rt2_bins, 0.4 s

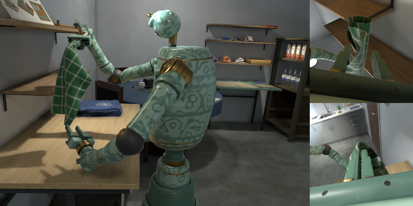R 531 -51 1348, 8 96 -26, 100 -9 0, 4. L 499 107 980, 58 -73 36, 66 68 33, 42. Base. Camera 164 1144 1397, -4 -96 -26, -100 3 5

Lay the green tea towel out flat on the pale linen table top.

0 128 128 128 128 128 128 255 138 115 135 128 128 128 164 128 128 128
